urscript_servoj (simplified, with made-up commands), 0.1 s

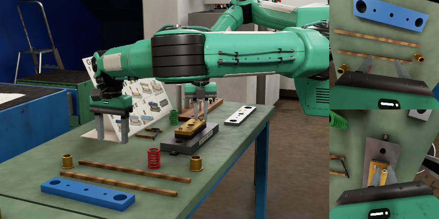R joints 102 23 -116 110 -86 67 -29, 499 -58 74, -1 -1 -100, -92 -38 1, 21. L joints 99 59 -107 99 -87 80 -51, 595 371 121, 1 0 -100, 100 0 1, 68. Torso joints 652. Base. Camera -46 1349 513, 42 -87 -26, -90 -43 -3
right: servoj([1.7850, 0.4041, -2.0323, 1.9231, -1.5048, 1.1672, -0.5044])
right: rq_move(207)
left: servoj([1.7330, 1.0267, -1.8661, 1.7200, -1.5217, 1.3960, -0.8953])
left: rq_move(98)
set_torso([0.652])
set_base([0.000, 0.000, 0.0000])

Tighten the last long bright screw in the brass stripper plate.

right: servoj([1.7901, 0.4044, -2.0284, 1.9298, -1.5100, 1.1715, -1.0031])
left: servoj([1.7369, 1.0274, -1.8644, 1.7205, -1.5192, 1.4006, -0.8958])
set_torso([0.649])
